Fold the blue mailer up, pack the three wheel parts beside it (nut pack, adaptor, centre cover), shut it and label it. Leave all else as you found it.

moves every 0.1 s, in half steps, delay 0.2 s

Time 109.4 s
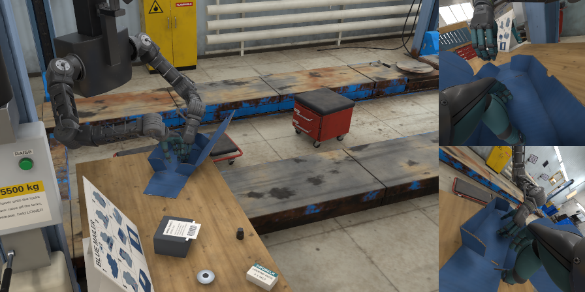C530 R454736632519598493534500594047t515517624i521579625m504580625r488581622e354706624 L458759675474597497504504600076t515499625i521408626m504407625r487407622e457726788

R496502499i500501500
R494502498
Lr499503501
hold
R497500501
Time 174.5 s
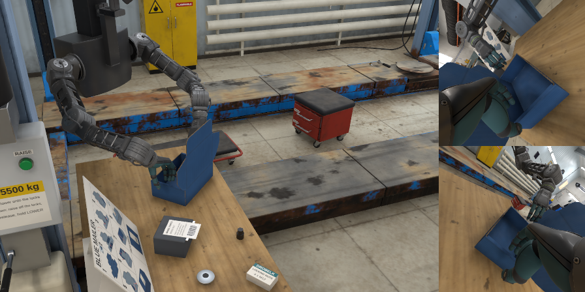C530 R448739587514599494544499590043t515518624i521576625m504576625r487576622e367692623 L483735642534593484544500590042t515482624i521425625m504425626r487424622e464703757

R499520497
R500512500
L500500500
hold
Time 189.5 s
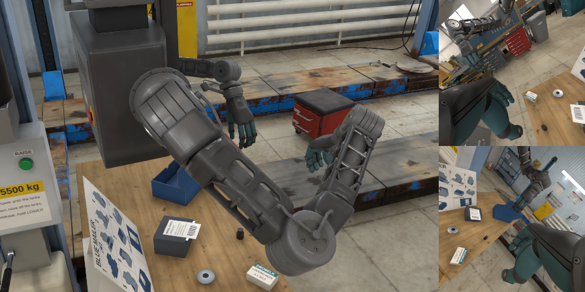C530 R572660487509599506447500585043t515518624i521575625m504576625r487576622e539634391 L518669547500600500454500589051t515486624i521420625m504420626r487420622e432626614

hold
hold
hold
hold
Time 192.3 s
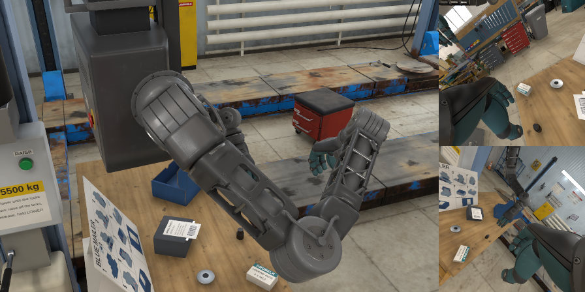C530 R572660485509599506447500585043t515518624i521575625m504576625r487576622e540634389 L520713542500600500454500589051t515486624i521420625m504420626r487420622e425656585

L503600492
L501594492
L500558494
L501520498
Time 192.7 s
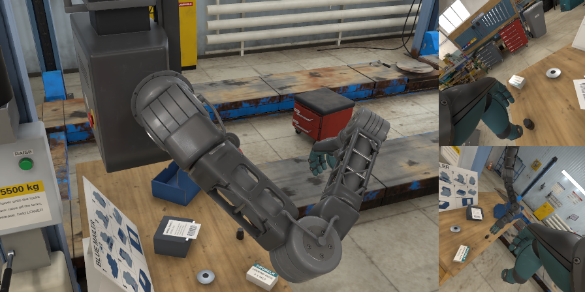C530 R572660485509599506447500585043t515518624i521575625m504576625r487576622e540634389 L520735540499600500454500589051t515486624i521420625m504420626r487420622e429660578

hold
hold
L507530498
L513560498
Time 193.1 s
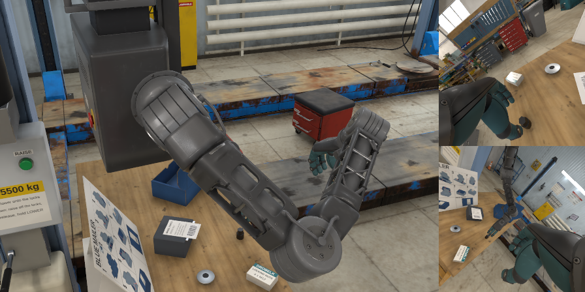C530 R572660485509599506447500585043t515518624i521575625m504576625r487576622e540634389 L520737539500600500454500589051t515486624i521420625m504420626r487420622e429661577

L512568496
L504564499
L500560500
L500552500t500495500i500505500m500506500r500505500
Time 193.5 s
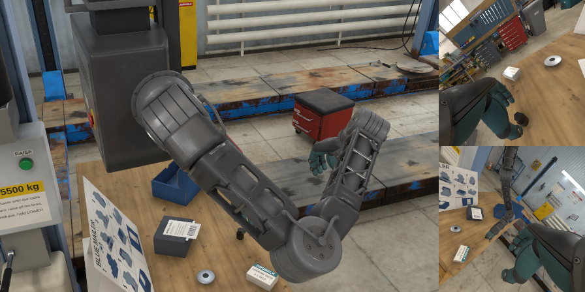C530 R572660485509599506447500585043t515518624i521575625m504576625r487576622e540634389 L522751539500600500454500589051t515486624i521420625m504420626r487420622e435663572

L500530500
L500510500t500495500i500505500r500505500
L500500500t500496500i500505500m500506500r500505500
Lt500496500i500505500m500506500r500505500
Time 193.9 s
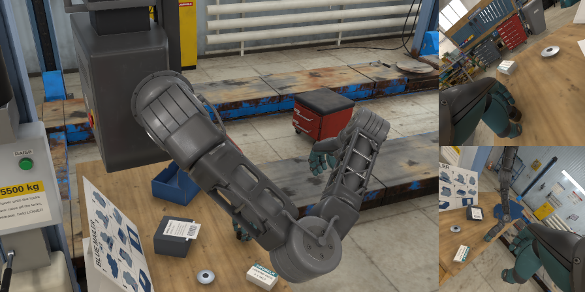C530 R572660485509599506447500585043t515518624i521575625m504576625r487576622e540634389 L523759539500600500454500589042t515482624i521425625m504425626r487425622e438664569

Lt500496500i500505500m500506500r500505500
Lt500496500i500505500m500506500r500505500
Lt500496500i500505500m500506500r500505500
Lt500496500i500505500m500506500r500505500
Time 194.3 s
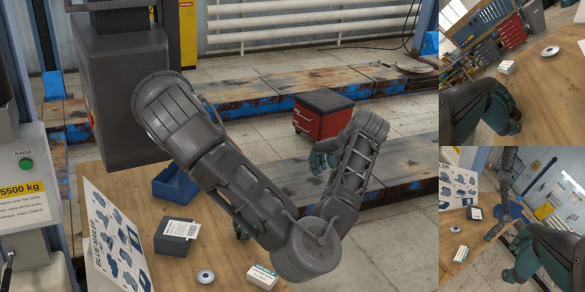C530 R572660485509599506447500585043t515518624i521575625m504576625r487576622e540634389 L522758539500600500454500589031t515477624i521431625m504432626r487431622e438664569

Lt500496500i500505500m500506500r500505500
Lt500495500i500505500m500506500r500505500
Lt500495500i500505500m500506499r500505500
Lt500496499i500502499m500502499r500507500
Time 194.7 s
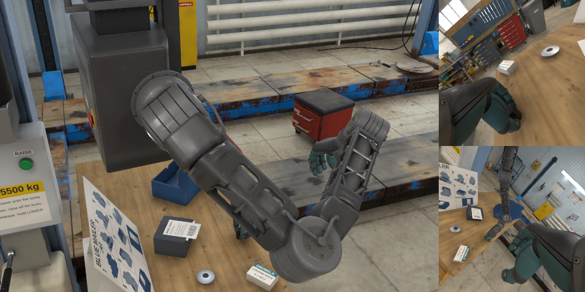C530 R572660485509599506447500585043t515518624i521575625m504576625r487576622e540634389 L522758539500600500454500589021t515474625i521436626m504439626r487437622e438664569

Lt501488497i500506498m500503498
Lt502480493i499509496m500505497
Lt502478493i499511496m500507497
Li499513496m500508497r500501500
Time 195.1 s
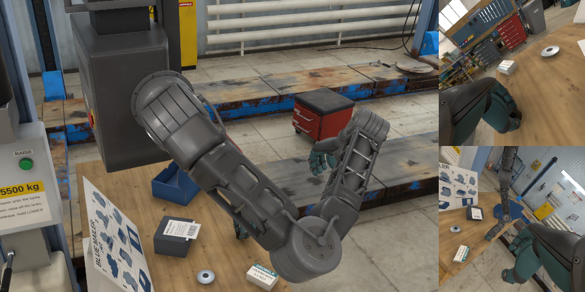C530 R572660485509599506447500585043t515518624i521575625m504576625r487576622e540634389 L522758539500600500454500589018t515472624i521437625m504440626r487443622e438664569

hold
L500492500t501480494
L502446501t501483495i499512496m501507497
L502402501t500486496i499510497m501505498
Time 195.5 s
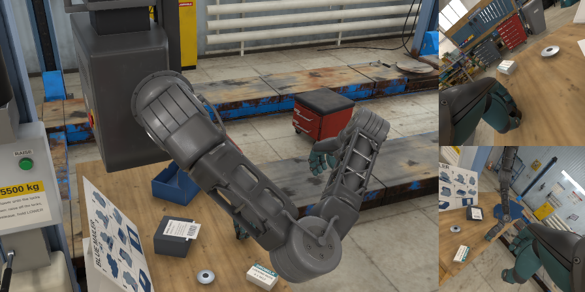C530 R572660485509599506447500585043t515518624i521575625m504576625r487576622e540634389 L522758539500600500454500589017t516471624i521437625m503440626r487444622e438664569

L501400503t500485496i499511497m501506498e466486530
L494424500t500483494i500512496
L458454504497502503500t501480494i500513496m501507497
L416476514495502507500t501479493
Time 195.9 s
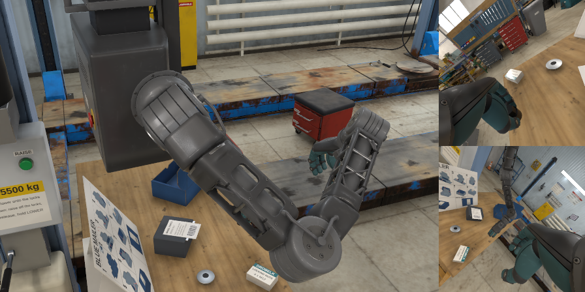C530 R573660485509599506447500585043t515518624i521575625m504576625r487576622e540634389 L522739539500600500454500589018t515471624i521437626m504440626r487444622e431661576

L382488519493500508500m500508496
L372488519493500508500
L374488520493502508500
L379486517493504508500
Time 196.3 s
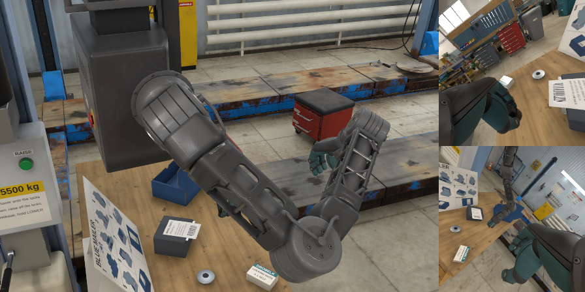C530 R572660485509599506447500585043t515518624i521575625m504576625r487576622e540634389 L499734542495600496455501589017t515471624i522437626m504440626r487444622e412654584

L377486515493502508500e423432531
L376486514493500508500
L385488524495500509500
L399492542495500509500
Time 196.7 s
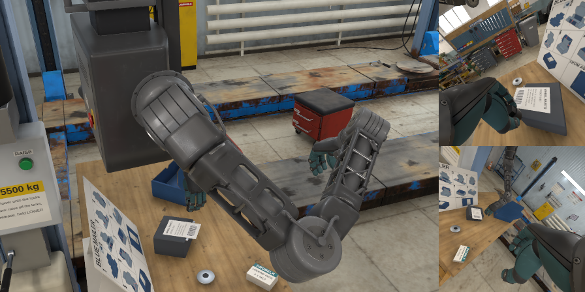C530 R572660485509599506447500585043t515518624i521575625m504576625r487576622e540634389 L472731545489599491456503590017t515471624i522437626m503440626r487444622e395638591

L413496568497500509500
L422498591498498510500
L431498601500496506500e489438526
L439500601501494503500t502480494i499514495
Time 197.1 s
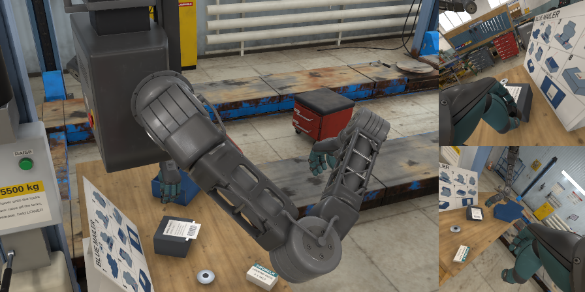C530 R572660485509599506447500585043t515518624i521575625m504576625r487576622e540634389 L451730559483598488455503589017t515471624i522437626m503440626r487444622e390622599

L460500603503488497500
L489500607505482491500
L507500603506480489500
L523502596509478488500
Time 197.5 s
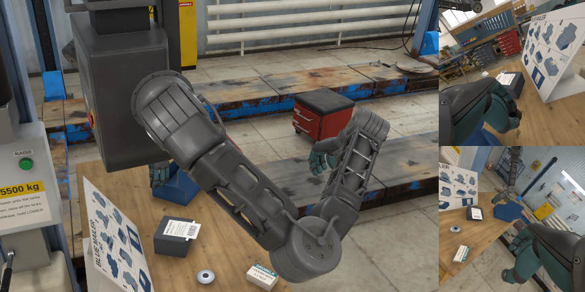C530 R572660485509599506447500585043t515518624i521575625m504576625r487576622e540634389 L443730582487598489447502585017t514471624i522437625m503440625r487444622e386614600

L540510587516476485500
L552516574521474484500
L537510543514482490500e502514494
L513502516
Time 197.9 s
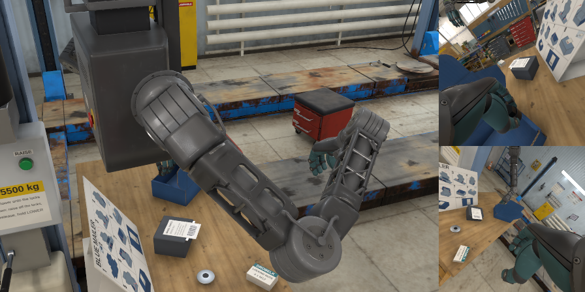C530 R572660485509599506447500585043t515518624i521575625m504576625r487576622e540634389 L451732601499600497433501574017t514471624i522437625m503440625r487444622e384619597

hold
hold
L519534488
L537568480
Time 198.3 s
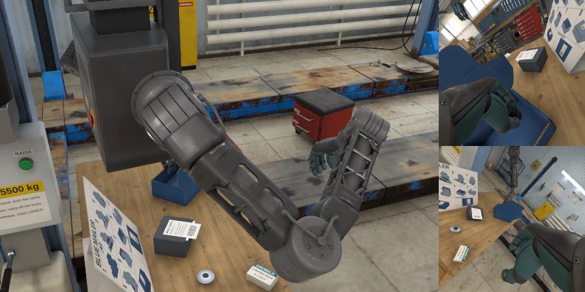C530 R572660485509599506447500585043t515518624i521575625m504576625r487576622e540634389 L453732604500600500431500572017t514471624i522437625m503440625r487444622e385619597

L534588483
L514590492
L501576496
L501554498t502484496i499510497m501505498
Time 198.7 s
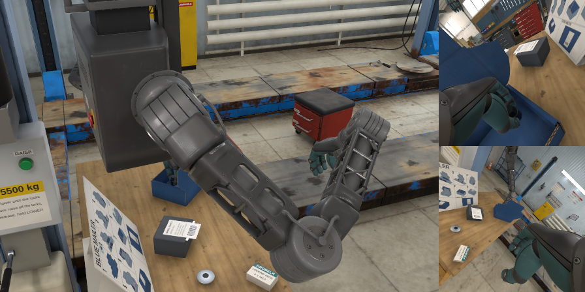C530 R572660485510599506447500585043t515518624i521575625m504576625r487576622e540634389 L459750601500600500431501572017t514471624i522437625m503440625r487444622e393636591

L500528500t501495499i500503499m500502499
Lt500501500i500499500m500499500r500499500
L499500502t500503500i500497500m500497500r500496500
Lt500505500i500495500m500495500r500494500
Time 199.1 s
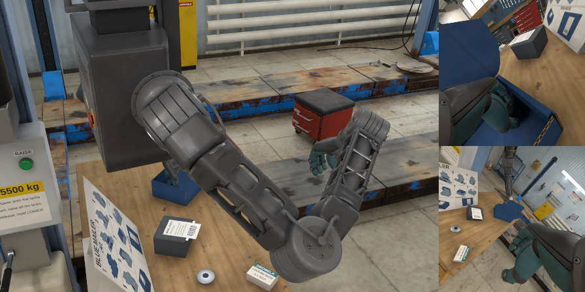C530 R572660485509599506447500585043t515518624i521575625m504576625r487576622e540634389 L459758600500600500431501572019t515472625i522436626m503440626r487444622e397642588

Lt500511499i500487499m500488499r500482500
Lt500508500i500491500m500487500
Lt500504500
Li499499500m501496500r500495500
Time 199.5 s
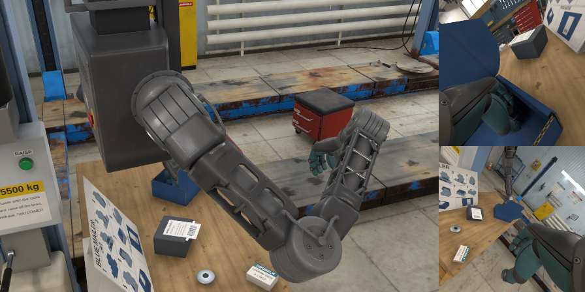C530 R572660485509599506447500585043t515518624i521575625m504576625r487576622e540634389 L459758600500600500431500572039t515481624i522426625m503429625r487429622e397642588

hold
hold
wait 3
L499462502
L499422502e463432538
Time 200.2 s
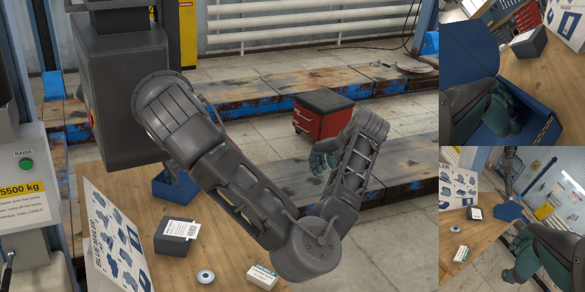C530 R572660485509599506447500585043t515518624i521575625m504576625r487576622e540634389 L459758600500600500431500572041t515481624i521425625m504425625r487425622e397642588

L496404505
L492404504t500501500i500499500m500499500r501499500
L478418496495506507500
L462438486491512514500t500503500i500497500m500497500r500497500
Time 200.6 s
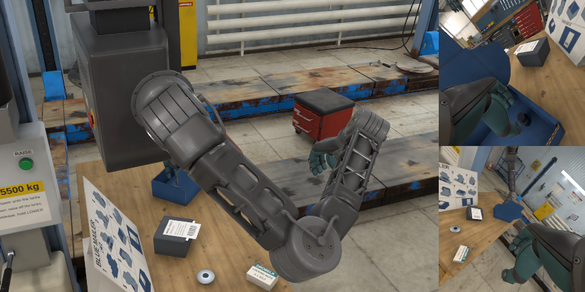C530 R573660485509599506447500585043t515518624i521575625m504576625r487576622e540634389 L458739601500600500431500572042t515481624i521425625m504425625r487424622e388625596

L445464459484520522500
L433484427480526527500t500504500i500496500m500496500r500496500e516464527
L450496399484524522500
L478500381491518514500t500504500i500496500m500496500r500496500
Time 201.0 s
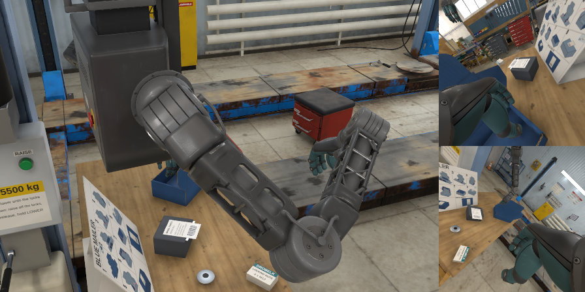C530 R572660485509599506447500585043t515518624i521575625m504576625r487576622e540634389 L446729591485598491442498581047t515484624i521422625m504422625r487421622e389613603

L512500374495514507500
L539500382499512502500t501505500i500495500m500495500r500495500
L563500391501510496500
L575500395503508492500t500505500i500495500m500495500r500495500
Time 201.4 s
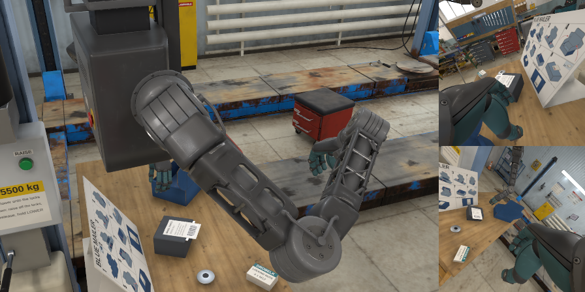C530 R572660485509599506447500585043t515518624i521575625m504576625r487576622e540634389 L447729566477597490452498588056t515488624i521418625m504418625r487417622e391617603

L573502399502506490500
L564504402502506488500t500504500i500496500m500496500r500496500
L553510402502506488500
L546516402502506490500t500504500i500497500m500497500r500497500
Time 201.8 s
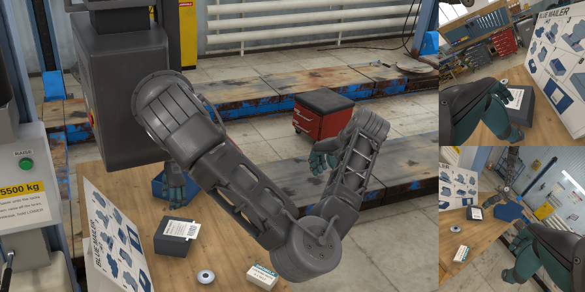C530 R572660485509599506447500585043t515518624i521575625m504576625r487576622e540634389 L462730544483598493457499590065t515493624i521413625m504413625r487412622e393633594

L545518401501506492500
L548518405502506490500t500503500i500497500m500497500r500497500e520568433
L550516405502506490500t500502500
L548516405503506491500t500503500i500497500m500497500r500497500
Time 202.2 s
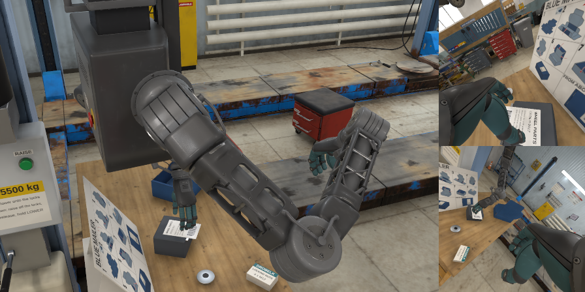C530 R573660485509599506447500585043t515518624i521575625m504576625r487576622e540634389 L473734522490599495461500592072t515497624i521410625m504410625r487409622e398648581

L550516405503506491500
L550516403503506491500t500503500i500497500m500497500r500497500
L550516403503506491500
L546514410503504492500e540534425
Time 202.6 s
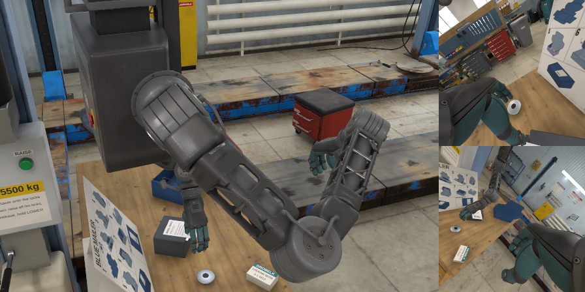C530 R572660485509599506447500585043t515518624i521575625m504576625r487576622e540634389 L484737502496600498466500594078t515500624i521407625m504407625r487406622e406660566

L526508446502502494500e522520451
L507502481
hold
L499500502500500500500
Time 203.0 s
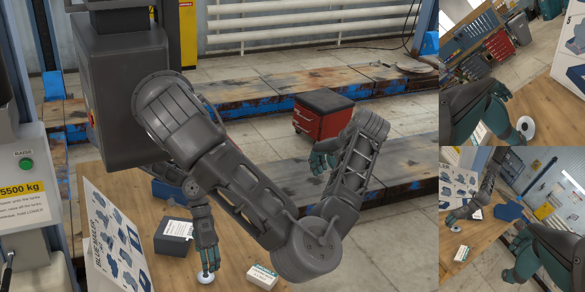C530 R572660485509599506447500585043t515518624i521575625m504576625r487576622e540634389 L491739489500600500467500595081t515501624i521405625m504405625r487405622e412665556

L502506501
L506532507
L509558510
L508568507
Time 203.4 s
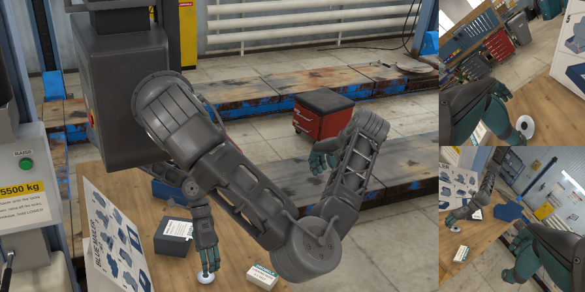C530 R572660485509599506447500585043t515518624i521575625m504576625r487576622e540634389 L491742490500600500468500595081t515501624i521405625m504405625r487405622e413665556

L503566503
L499560502
L500552500t500495500i500506500m500505500r500504500
L500532500
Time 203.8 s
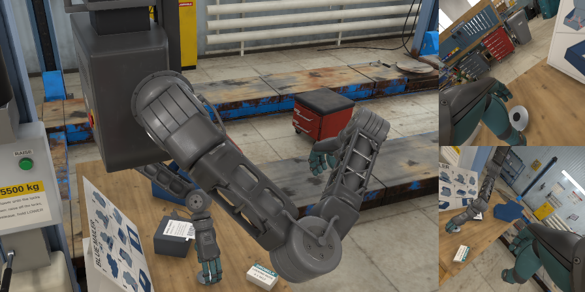C530 R572660485509599506447500585043t515518624i521575625m504576625r487576622e540634389 L492757491500600500467500595081t515501624i521405625m504405625r487405622e419667554

Li500506500m500505500r500504500
Lt500496500i500506500m500506501r500504500
Lt500496500i500506500r500504500
Lt500496500i500506500r500504500
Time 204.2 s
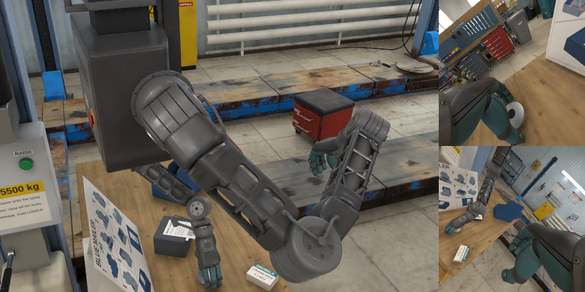C530 R573660485509599506447500585043t515518624i521575625m504576625r487576622e540634389 L493760490501600499467501595072t515497624i521412625m504408625r487409622e420667553

Lt500495500i500506500r500505500
Li500505500m500505500r500505500
Lt500495500i500505500r500505500
Lt500495500i500505500m500505500r500505500
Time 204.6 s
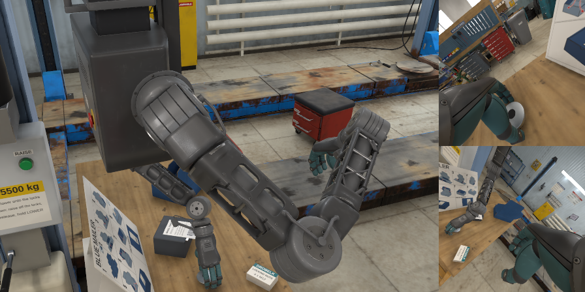C530 R573660485509599506447500585043t515518624i521575625m504576625r487576622e540634389 L493760490501600499467501595063t515493624i521419625m504411625r487415622e420668553

Lm500505500r500505500
Lt500495500i500505500m500505500r500505500
Lt501500500i500500501m500505500r500505500
Lm500505500r500505500
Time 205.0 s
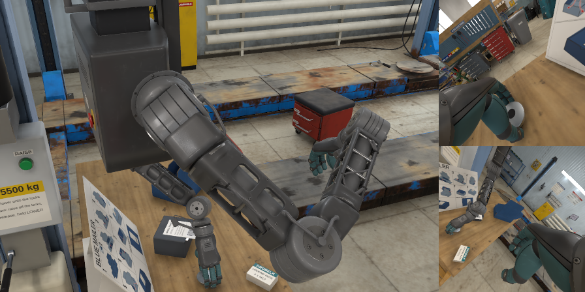C530 R573660485509599506447500585043t515518624i521575625m504576625r487576622e540634389 L493760490501600499467501595057t515490624i521420625m504417625r487421622e420668553

Lt500501500m500505500r500505500
Lm500505500r500505500
Lt500498500i500501499m500499500r500500499
Lt500489500i500506499m499500500r500499500
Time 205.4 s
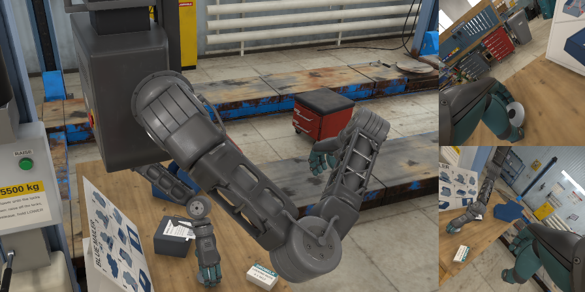C530 R573660485509599506447500585043t515518624i521575625m504576625r487576622e540634389 L493760490501600499467501595056t515492624i521420626m504422625r488427622e420667553

Lt501480498i500510498m500502499
Lt501475497i500513498m500506499
Lt501478497
Lt501478497i499514499m500509499r500502500
L497496501i499514498
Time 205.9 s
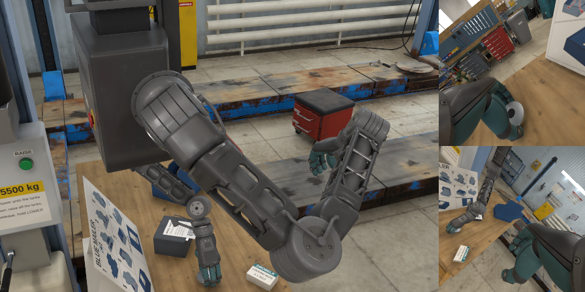C530 R573660485509599506447500585043t515518624i521575625m504576625r487576622e540634389 L493760490500600500467501595051t515487624i521422625m504421625r487426622e420668553

L497452501e477494504
L500404500e463488514
L500400500e467488515
L497424508t502479496i500514498m500509498r500502500
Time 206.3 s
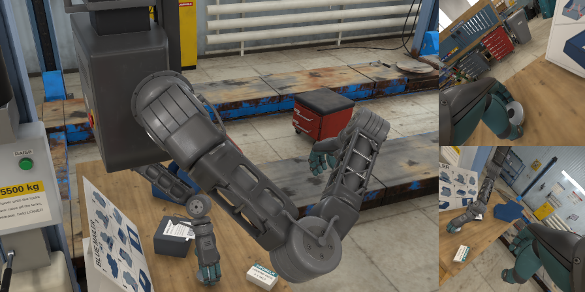C530 R572660485509599506447500585043t515518624i521575625m504576625r487576622e540634389 L493753491500600500467500595048t515486624i521423625m504423625r487428622e416666555

L479454541498498506500
L456476580495498509500
L439486610495498509500t501479496r500504499
L433486618495496507500e447442587
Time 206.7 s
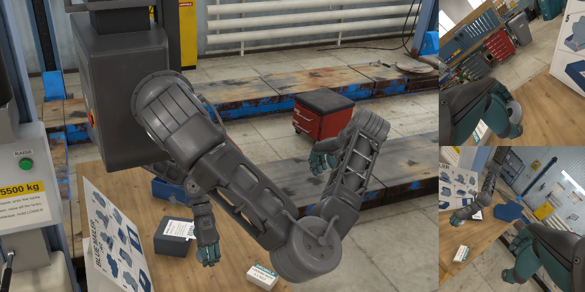C530 R573660485509599506447500585043t515518624i521575625m504576625r487576622e540634389 L489738496498600499467500594045t516484624i521424625m504424625r487429622e409662564

L436486617497496508500e449436581
L438488611497496508500e461430577
L440486610497496508500e468424576
L439486610499496508500e472420571
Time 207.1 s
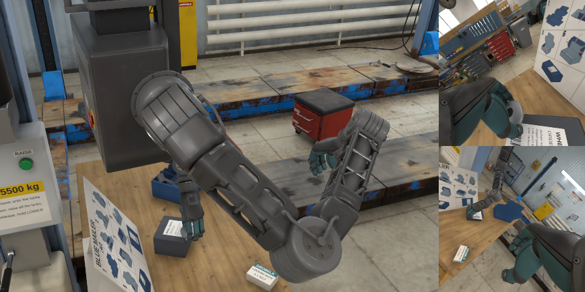C530 R572660485509599506447500585043t515518624i521575625m504576625r487576622e540634389 L475735521493600496464501593045t516485624i521425625m503424625r487430622e398648582

L437488607500496506500e477418564
L436492604500496506500
L431496602499496508500
L427498601501494509500t499479496i499513498m501508498
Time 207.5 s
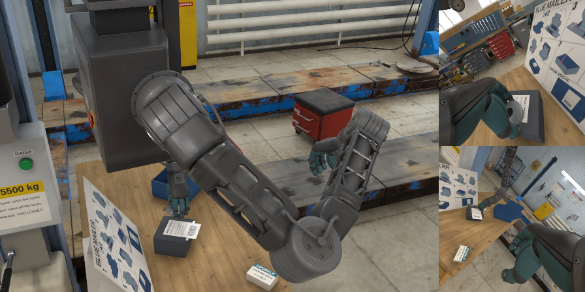C530 R572660485509599506447500585043t515518624i521575625m504576625r487576622e540634389 L461732545488599494461501592045t516485624i521425625m503424625r487430621e393630597

L429500600501492509500
L438500601499492508500
L464500604501488504500
L491500607502484501500
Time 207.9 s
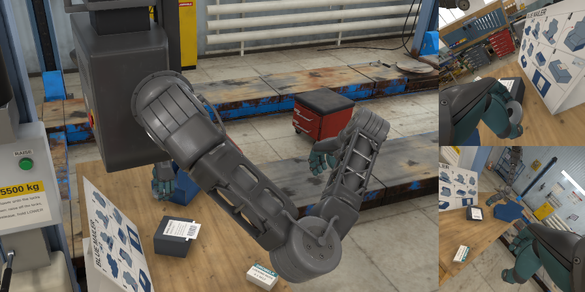C530 R572660485509599506447500585043t515518624i521575625m504576625r487576622e540634389 L446732567483598493457498590046t515485624i521425625m504424625r487430621e392614605

L511500604501482496500
L523502600505482493500
L538506593509480488500
L552510589512478485500
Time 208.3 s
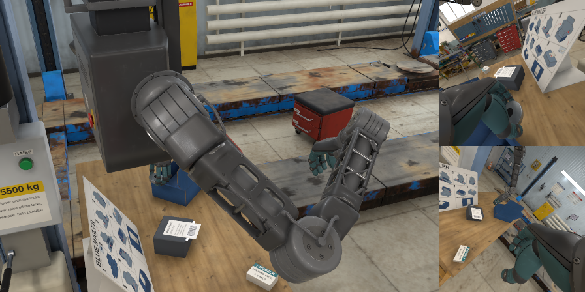C530 R572660485509599506447500585043t515518624i521575625m504576625r487576622e540634389 L444732590485598492446498584046t515485624i521425625m504424625r487430621e392613605

L556510586513478483500
L551510581511480483500
L530506551506488489500
L511502517503496497500
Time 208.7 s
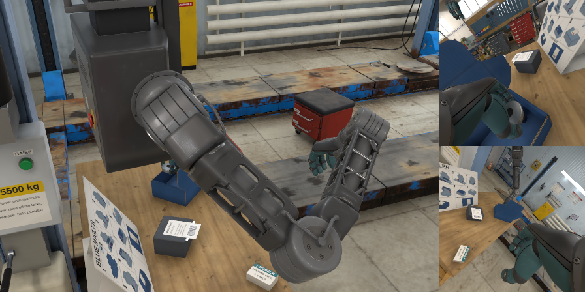C530 R573660485509599506447500585043t515518624i521575625m504576625r487576622e540634389 L456734610497600498433499575046t515485624i521425625m504424625r487430621e392621601

hold
hold
L519534490
L536568483
